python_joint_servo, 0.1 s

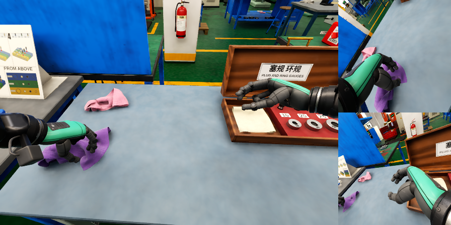R joints 82 87 -81 120 127 -23 25, 487 -179 173, -1 87 -50, 100 1 0, 34, tips 15 22 124, 24 71 126, 6 71 125, -10 40 66, -21 39 59. L joints 91 102 -93 141 76 -51 12, 358 275 58, -7 5 -100, -87 49 9, 28, tips 15 -26 124, 24 -68 125, 6 -68 125, -10 -40 66, -22 -39 59. Torso joints 228. Base. Head 4 36. Camera 149 6 443, 72 6 -70, 7 -100 -1
right.servo_j([1.427, 1.513, -1.422, 2.090, 2.209, -0.407, 0.441])
right.gripper.move(0.034)
right.move_thumb(0.015, 0.022, 0.124)
right.move_index(0.024, 0.071, 0.126)
right.move_middle(0.006, 0.071, 0.125)
right.move_ring(-0.010, 0.040, 0.066)
right.move_little(-0.021, 0.039, 0.059)
left.servo_j([1.583, 1.780, -1.616, 2.459, 1.332, -0.891, 0.215])
left.gripper.move(0.028)
left.move_thumb(0.015, -0.026, 0.124)
left.move_index(0.024, -0.068, 0.125)
left.move_middle(0.006, -0.068, 0.125)
left.move_ring(-0.010, -0.040, 0.066)
left.move_little(-0.022, -0.039, 0.059)
torso.move(0.228)
base.move(0.000, 0.000, 0.000)
head.move(0.071, 0.627)

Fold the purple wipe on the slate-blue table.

left.servo_j([1.571, 1.780, -1.626, 2.458, 1.314, -0.876, 0.220])
left.move_thumb(0.015, -0.025, 0.124)
left.move_index(0.024, -0.069, 0.126)
left.move_middle(0.006, -0.068, 0.126)
left.move_little(-0.021, -0.039, 0.059)
